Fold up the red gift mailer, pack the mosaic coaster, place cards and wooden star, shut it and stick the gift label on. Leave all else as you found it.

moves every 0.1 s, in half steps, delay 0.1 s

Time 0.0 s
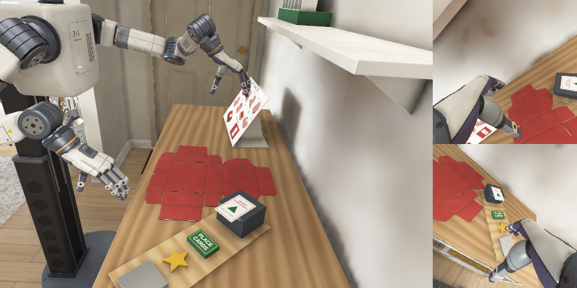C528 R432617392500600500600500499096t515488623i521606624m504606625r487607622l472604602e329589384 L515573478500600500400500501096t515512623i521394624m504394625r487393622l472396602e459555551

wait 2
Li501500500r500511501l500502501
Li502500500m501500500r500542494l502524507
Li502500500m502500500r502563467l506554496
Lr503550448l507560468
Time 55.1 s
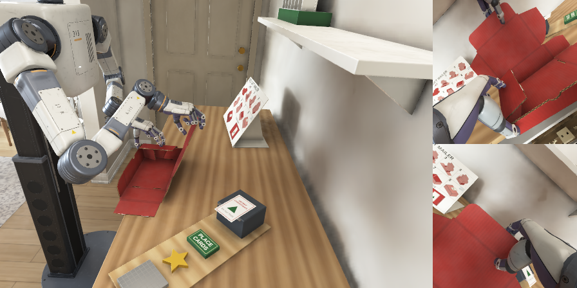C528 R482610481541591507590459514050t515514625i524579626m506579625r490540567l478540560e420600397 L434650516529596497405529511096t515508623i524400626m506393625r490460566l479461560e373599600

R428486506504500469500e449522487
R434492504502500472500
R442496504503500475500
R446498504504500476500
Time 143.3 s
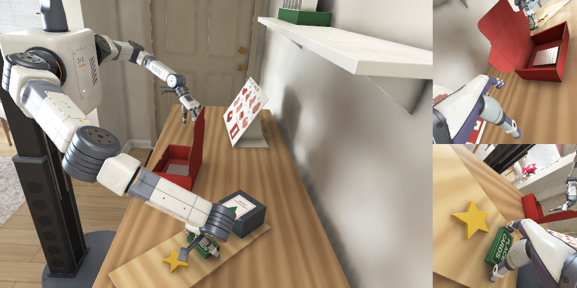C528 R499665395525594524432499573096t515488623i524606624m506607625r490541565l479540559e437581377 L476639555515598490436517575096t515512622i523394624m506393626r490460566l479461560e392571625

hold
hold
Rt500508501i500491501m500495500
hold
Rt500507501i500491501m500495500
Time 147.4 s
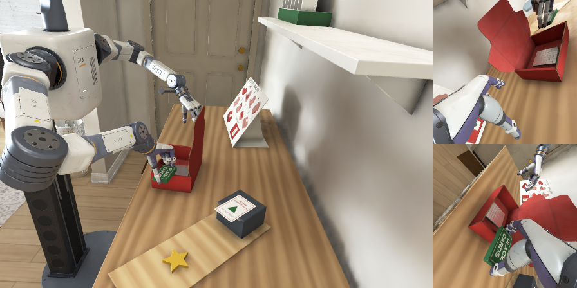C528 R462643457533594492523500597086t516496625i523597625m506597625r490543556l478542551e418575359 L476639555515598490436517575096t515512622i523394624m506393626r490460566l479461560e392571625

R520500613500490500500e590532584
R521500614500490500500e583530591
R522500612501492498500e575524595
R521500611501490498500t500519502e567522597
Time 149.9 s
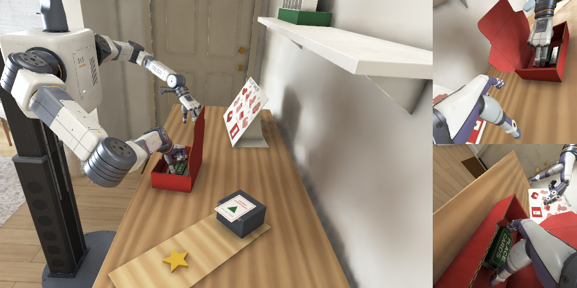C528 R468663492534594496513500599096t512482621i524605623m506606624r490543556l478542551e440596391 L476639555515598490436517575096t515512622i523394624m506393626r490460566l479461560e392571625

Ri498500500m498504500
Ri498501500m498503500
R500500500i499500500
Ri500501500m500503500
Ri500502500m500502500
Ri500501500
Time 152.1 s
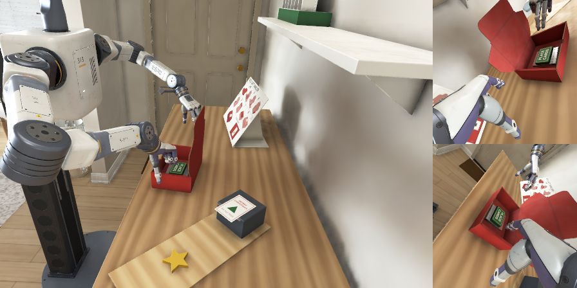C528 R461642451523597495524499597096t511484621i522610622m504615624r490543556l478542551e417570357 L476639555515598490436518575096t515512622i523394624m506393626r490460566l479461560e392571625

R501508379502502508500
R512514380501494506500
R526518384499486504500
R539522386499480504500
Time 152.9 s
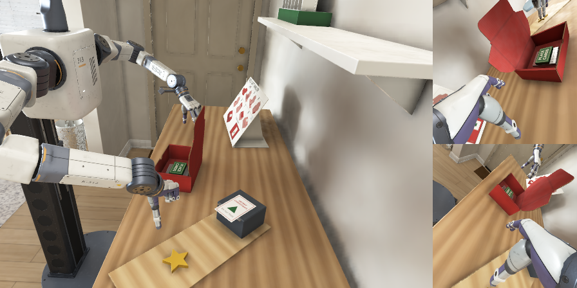C528 R470649406517599498511500599096t511484621i522613621m504615624r490543556l478542551e398564349 L476639555515598490436517575096t515512622i523394624m506393626r490460566l479461560e392571625

R555526395500474500500e548520518
R554524394500474500500e559520524
R543520416498480499500
R526512452
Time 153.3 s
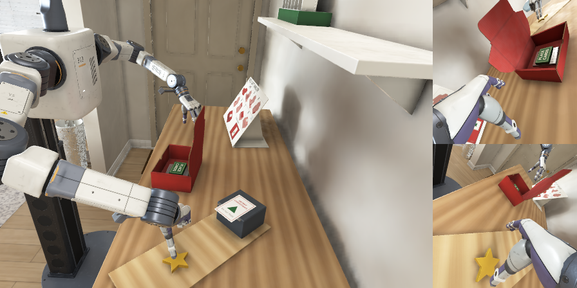C528 R480653386517599502494499600096t511484621i522613621m504615624r490543556l478542551e407568352 L476639555515598490436517575096t515512622i523394624m506393626r490460566l479461560e392571625

R507504486
hold
hold
R500500500500500500500
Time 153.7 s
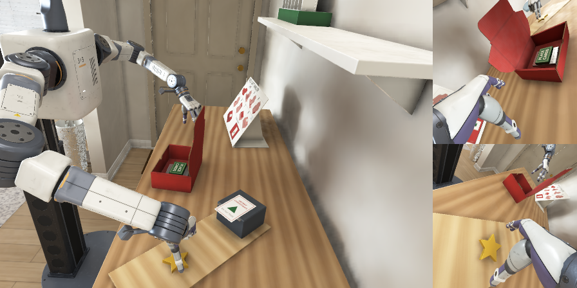C528 R484655380517599502490500599096t511484621i522613621m504615624r490543556l478542551e411569354 L476639555515598490436517575096t515512622i523394624m506393626r490460566l479461560e392571625

hold
R500514500t504515503i502481504m502480501r500498510l501497509
R497538501500498500500
R497552501t503515502
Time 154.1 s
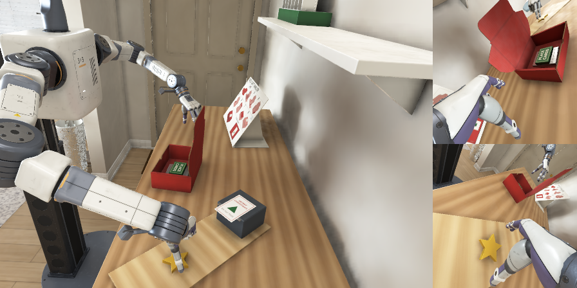C528 R484655380517599502490500599096t512486622i522608623m505610625r490542558l479540553e411570354 L476639555515598490436517575096t515512622i523394624m506393626r490460566l479461560e392571625

R498552499t501509501i500494500m501494500
R500536500t500498501i500498500m500499500
R500518500t500500501i500495501m500496501r500500499l500501499
Rt500496498i500499500m500497500r500499500l500501500
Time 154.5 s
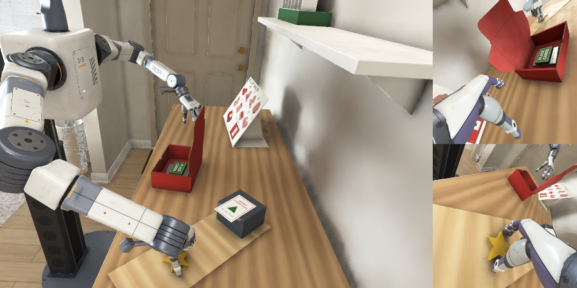C528 R483664380517599503489499599077t515502626i524592625m506594625r490541566l479539560e413574356 L476639555515598490436517575096t515512622i523394624m506393626r490460566l479461560e392571625

hold
Rt500499499i500498500
Rt500507501i500492501m500493500r500501498l500500499
Rt500517501i500487500m500489499r500500497l500500497
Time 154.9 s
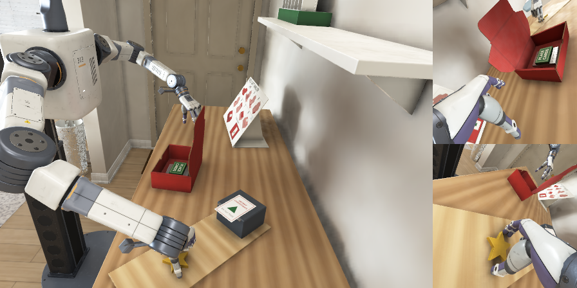C528 R483664380517599503489499599078t515498625i523592625m506591625r490540566l479539559e413575356 L476639555515598490436517575096t515512622i523394624m506393626r490460566l479461560e392571625

Rt501519501i500485500m500489499r500500497l501500497
Rt501517500i500487500m500492499r500500497
Rt502514498i500489499m500493499r500500497l501501498
Rt502513498i500491499m500493499r500500497l500500498
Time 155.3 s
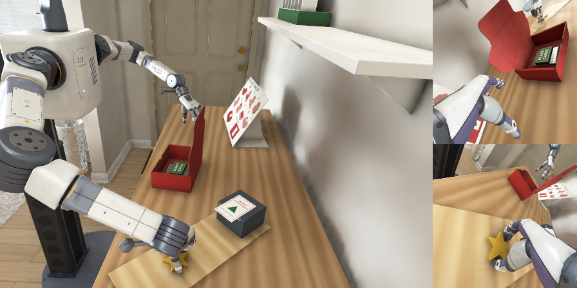C528 R483664380517598502489500599053t514512626i523580625m506579624r490540562l479540557e413574356 L476639555515598490436517575096t515512622i523394624m506393626r490460566l479461560e392571625

Rt502516496i499485498m500488498r500500497l500500498
Rt501514497i499485499m500488499r500501497l500500498
Rt501514497i499486499m499488499l500501498
Rt501516496m499488498r500501498l500501498
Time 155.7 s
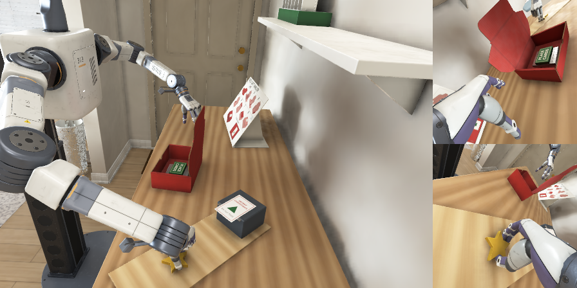C528 R483664380517598503489499599036t516521624i523572625m507572624r490540559l479540554e413575356 L476639555515598490436517575096t515512622i523394624m506393626r490460566l479461560e392571625

R499504494t501518496i500489498l500501498e504492501 L501496498
R499492494r500501499e503480499 L501484498e500482500
R501474496e500466500 L501466498e500468500
R501452498t500516497i500493499m500491498r499501499l500501499e497454498 L501450498e500456500
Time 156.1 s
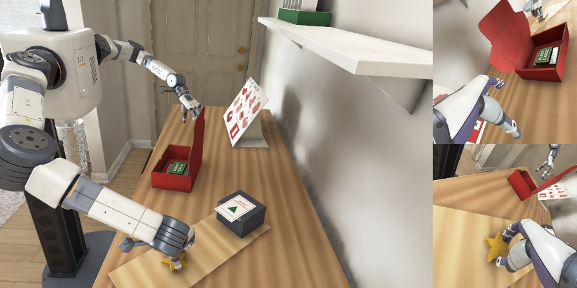C528 R483664380517599503489499599035t516520624i523569625m506570625r490541557l478541551e414573356 L476638555515598490436517575096t515512622i523394624m506393626r490460566l479461560e392570625

R500440500t500512497i500494499m500493498r499501499e497448498 L499444502e499450502
R499444502e497450498 L499448502e500452500
R500452500t500513498m499492498r500501500e498454499 L500452500e500454500
R500460500e500458500 L501460498e500458500
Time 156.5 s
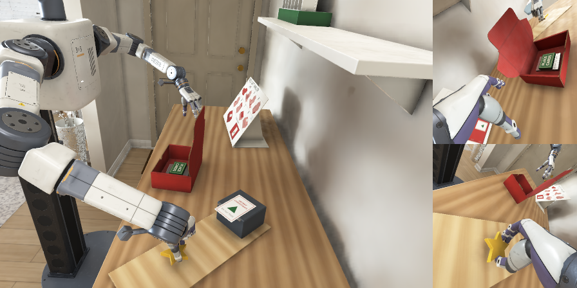C528 R483654380517598502489500599036t515519624i523569626m507570625r490542556l478542551e413564356 L476627555515598490436517575096t515512622i523394624m506393626r490460566l479461560e392561625

R501460498e502458501 L501460498e500458500
R500466500e503460502 L500466500e501460498
R499478502e505472503 L500478500e501470498
L499494502
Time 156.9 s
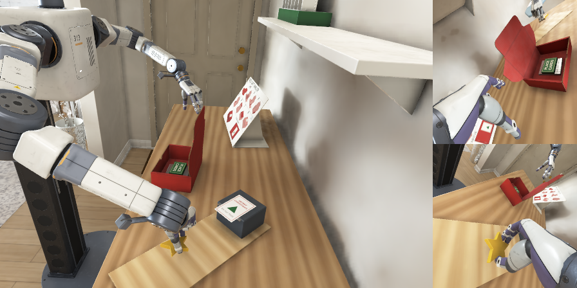C528 R483646380517599502489500599036t515519624i523569626m507570625r490543556l478542551e413556356 L476619555515598490436517575096t515512622i523394624m506393626r490460566l479461560e392553625

hold
hold
hold
hold
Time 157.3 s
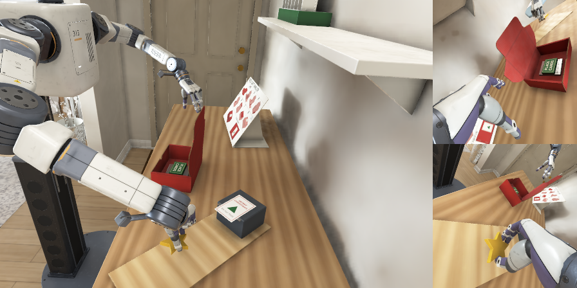C528 R483645380517599502489500599036t515519624i523569626m507570625r490543556l478542551e414554356 L476619555515598490436517575096t515512622i523394624m506393626r490460566l479461560e392551625

R480498540500510500500
R459496581500520500500
R444494610500526500500
R442492613500526500500t502516497m499491497
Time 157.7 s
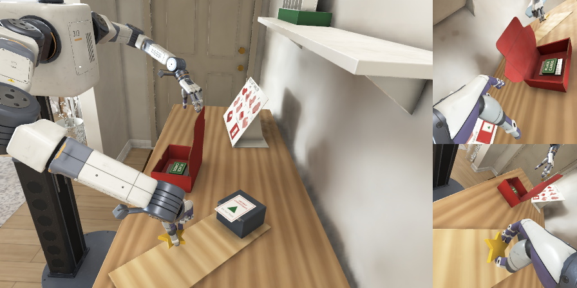C528 R480645387517599501495500600036t515519624i523569626m507570625r490543556l478542551e410553354 L477619555515598490436517575096t515512622i523394624m506393626r490460566l479461560e392551625

R444494610500526500500t502518496i500493498m499490496e473480486
R446494606500526500500t502520496i500492498m499489496e488478492
R451494603501524498500t501513498i500495499m499492497e504478498
R457494594501520498500t501516497i500494499e515484503
